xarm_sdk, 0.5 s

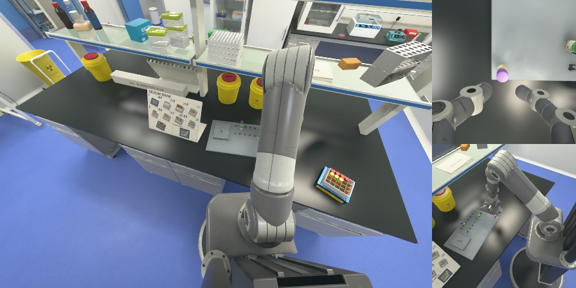R 487 -221 112, 5 -1 -100, 98 -21 6, 32, tips 0 -29 176, 30 125 157, 0 27 178, -30 125 157. Base. Camera 11 155 892, 55 -2 -83, -4 -100 0
arm.set_servo_cartesian([486.5, -220.7, 111.9, 176.8, 0.1, 78.0])
arm.set_gripper_position(180)
arm.move_thumb(0.0, -29.0, 175.9)
arm.move_index(30.3, 124.7, 156.9)
arm.move_middle(0.0, 26.7, 178.2)
arm.move_ring(-30.3, 124.8, 157.0)
base.move(0.0, 0.0, 0.0)

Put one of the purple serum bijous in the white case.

arm.set_servo_cartesian([488.3, -218.0, 106.3, 176.4, -0.1, 77.6])
arm.move_thumb(0.0, -29.1, 175.9)
arm.move_index(30.3, 124.7, 156.8)
arm.move_middle(0.0, 26.8, 178.1)
arm.move_ring(-30.3, 124.8, 157.2)
